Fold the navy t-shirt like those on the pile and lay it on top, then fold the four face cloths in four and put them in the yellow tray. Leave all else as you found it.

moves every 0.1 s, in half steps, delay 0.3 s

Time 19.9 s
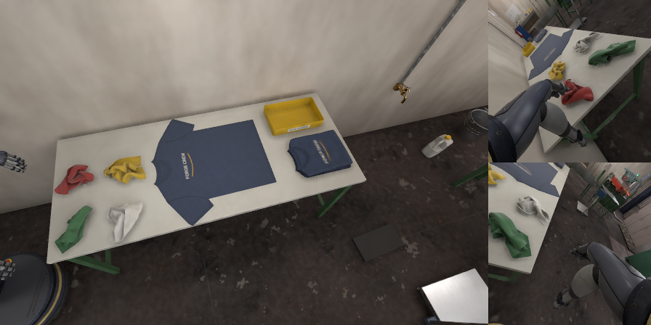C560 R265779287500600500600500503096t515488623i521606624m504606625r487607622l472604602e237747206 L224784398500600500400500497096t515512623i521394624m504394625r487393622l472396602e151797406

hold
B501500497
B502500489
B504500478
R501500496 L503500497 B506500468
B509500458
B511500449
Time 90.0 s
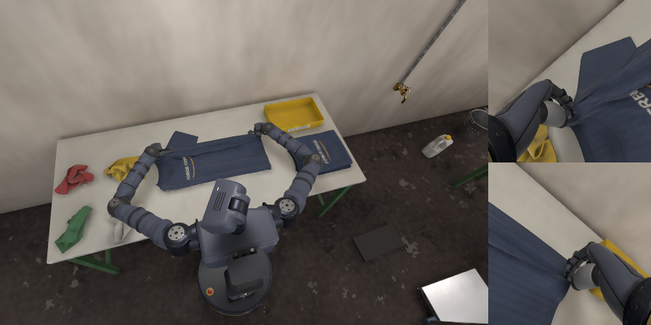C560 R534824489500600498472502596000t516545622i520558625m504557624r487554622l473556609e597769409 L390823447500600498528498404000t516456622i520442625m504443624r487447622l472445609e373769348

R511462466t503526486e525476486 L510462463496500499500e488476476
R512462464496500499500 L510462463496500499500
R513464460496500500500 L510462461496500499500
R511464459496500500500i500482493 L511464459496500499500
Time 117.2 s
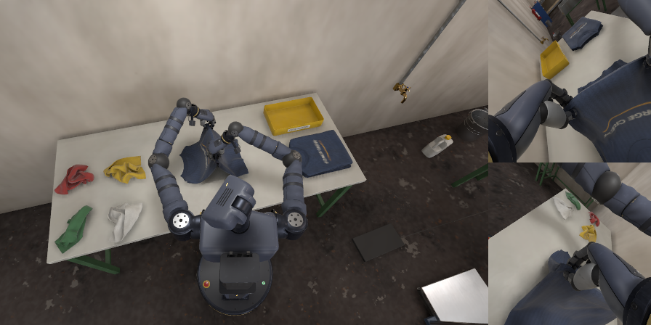C560 R475786424500600500404500472001t516543622i520560625m505559625r487555622l472556610e568761409 L460786473499600500404499472003t517460623i522441626m504443625r488446622l472447610e411758398

hold
R502492501 L500492500
R502484501 L500484500
R501474498 L501474498
R499468497 L501468498
R501462498 L501462498
R500458500501502498500 L501458498
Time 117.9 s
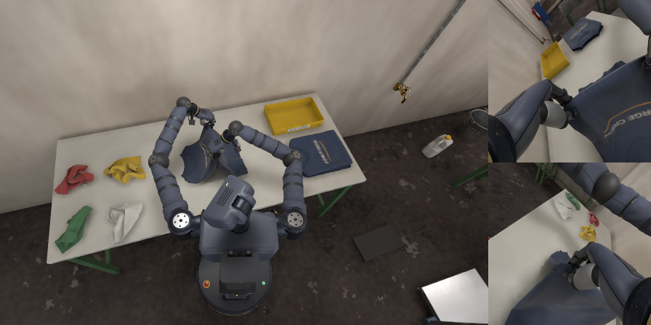C560 R475784424500600500404500472001t516543622i520560625m505559625r487555622l472556610e568760409 L460784473499600500404499472003t517460623i522441626m504443625r488446622l472447610e411757398

R500458500 L501458498e507474503
R499456497 L500458500e509470504
R501458498 L501458498e508472501
R500458500 L503458499
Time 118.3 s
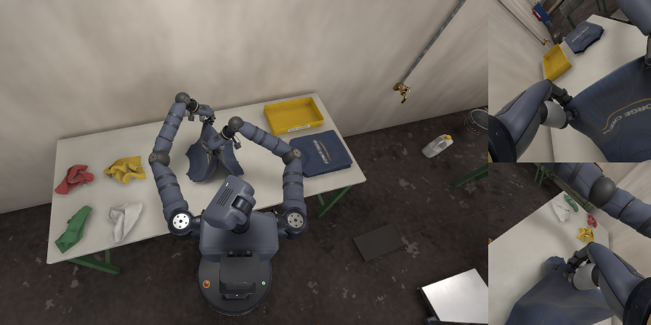C560 R475775424501600500404501473001t516543622i520560625m505559625r487555622l472556610e567756409 L460775473499600500404499472003t517460623i522441626m504443625r488446622l472447610e412753399

R500458500 L502458501501500498500
R501458498 L500458500
R501458498e497470497 L501458498
R501458498 L501458498
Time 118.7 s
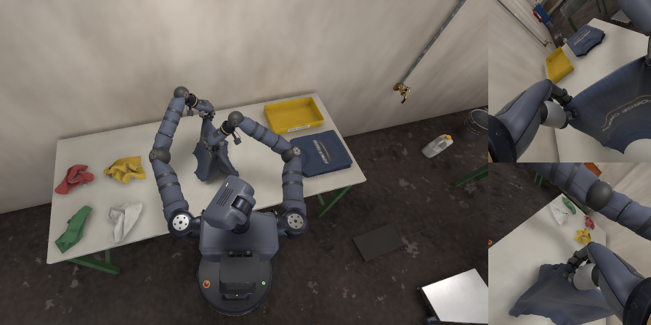C560 R475766424501600500404501473001t516543622i520560625m505559625r487555622l472556610e565750409 L461766473499600500404499472003t517460623i522441626m504443625r488446622l472447610e414747400

R501462498 L501460498
R500466500 L501466498
R500472500 L501474498
R500480500 L500482500
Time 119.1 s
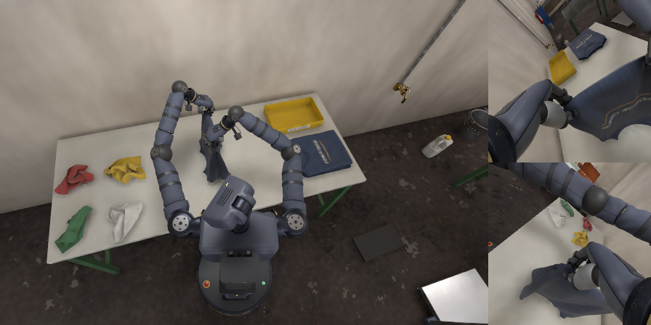C560 R475757423501600500404501473001t516543622i520560625m505559625r487555622l472556610e564744409 L461757472500600500404500472003t517460623i522441626m504443625r488446622l472447610e417741400

L500488500
hold
hold
hold
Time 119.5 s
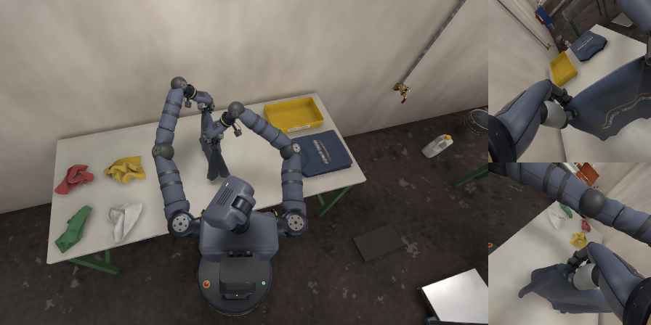C560 R475752424501600500404501473001t516543622i520560625m505559625r487555622l472556610e562741408 L461752472500600500404500472003t517460623i522441626m504443625r488446622l472447610e420738400

hold
R501498498
R501492498 L501494498
R501478498e501478498 L501480498e500478500
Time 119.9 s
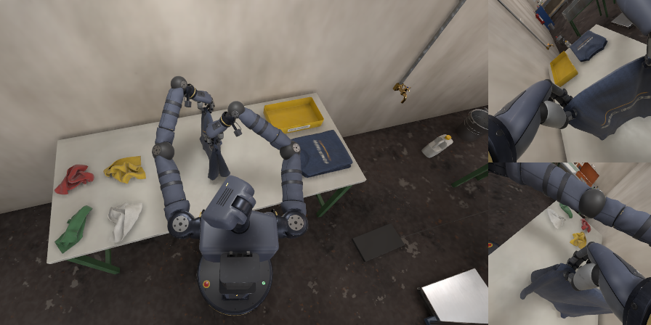C560 R475752424501600500404501473001t516543622i520560625m505559625r487555622l472556610e562741408 L461752472500600500404500472003t517460623i522441626m504443625r488446622l472447610e420737400

R500464500e500462500 L500464500e503462499
R500452500e498456499 L501450498e506452500
R499456497e498460499 L501454498e506458500
R501462498e500464500 L500460500e502462501
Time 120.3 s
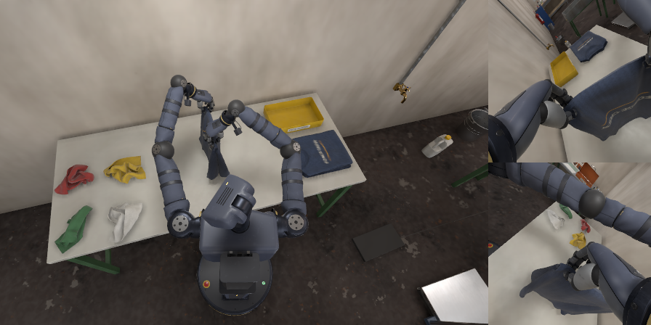C560 R475749424501600500404501473001t516543622i520560625m505559625r487555622l472556610e562739408 L461749473500600500404500472003t517460623i522441626m504443625r488446622l472447610e420735400

R500464500e502464501 L500464500e500464500
R500464500e502464501 L500464500e500464500
R500464500e502464501 L500464500e500464500
R501460498e502462501 L501460498e500460500
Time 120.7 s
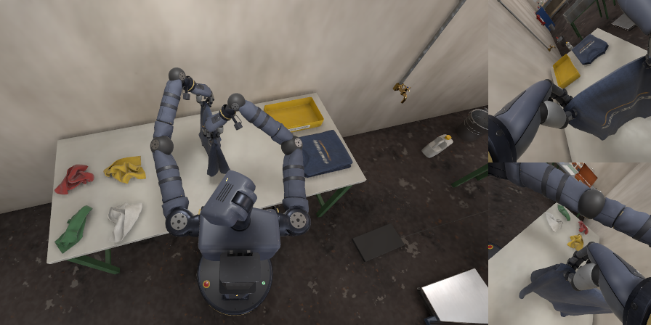C560 R475739423501600500404501473001t516543622i520560625m505559625r487555622l472556610e561729408 L461739472500600500404500472003t517460623i522441626m504443625r488446622l472447610e421726400

R501462498e502462501 L501462498e498462499
R501466498e502464501 L500466500e498464499
R500476500e504472501 L500476500e494472500
Re504486501 L500488500e494486500
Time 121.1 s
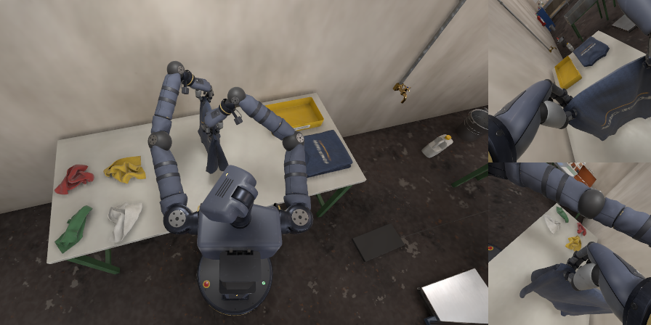C560 R475731423501600500404501473001t516543622i520560625m505559625r487555622l472556610e561721408 L461731472500600500404500472003t517460623i522441626m504443625r488446622l472447610e421718400

R500498500
hold
hold
hold
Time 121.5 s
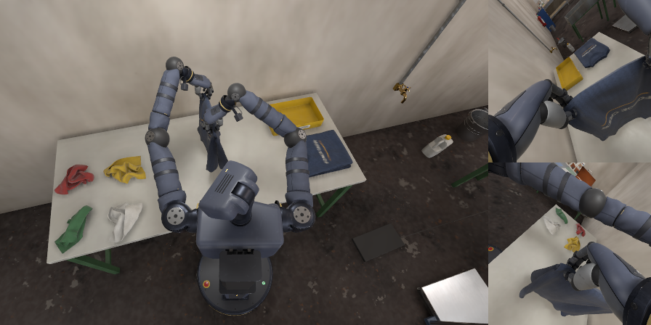C560 R475727423501600500404501473001t516543622i520560625m505559625r487555622l472556610e562715408 L461727472500600500404500472003t517460623i522441626m504443625r488446622l472447610e420712400

hold
hold
hold
hold
hold
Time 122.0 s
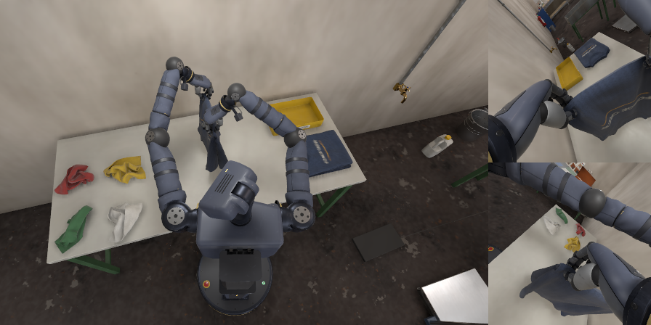C560 R475727423501600500404501473001t516543622i520560625m505559625r487555622l472556610e562715408 L461727472500600500404500472003t517460623i522441626m504443625r488446622l472447610e420712400

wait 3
B500500499
B500500494
B500500486
B500500477
B500500470
R506498500 L506498500 B500500463
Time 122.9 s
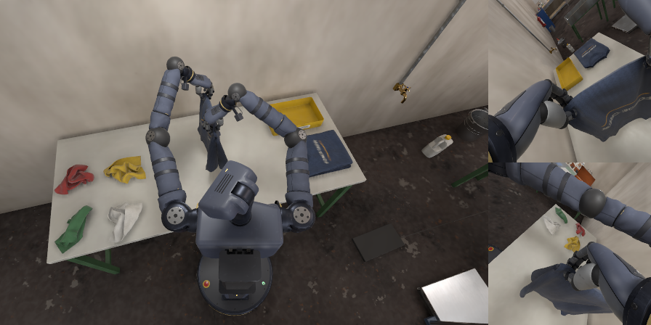C560 R476727424501600500403501474001t516543622i520560625m505559625r487555622l472556610e562715408 L462727473500600500404500473003t517460623i522441626m504443625r488446622l472447610e421712401

B500500456
L503498499500502500500 B500500449
Lt502469484 B500500444
L503498497 B500500438
